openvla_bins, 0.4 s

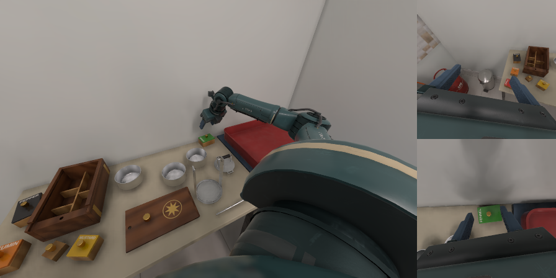R -7 -74 724, -32 43 84, 81 -34 48, 60. L -465 160 -77, -69 9 71, 71 -3 70, 110. Base. Head -46 36. Camera 488, 0 -81 -59

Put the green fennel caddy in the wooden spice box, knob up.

127 142 138 128 135 133 139 128 128 128 128 128 128 255 128 128 128 128 128
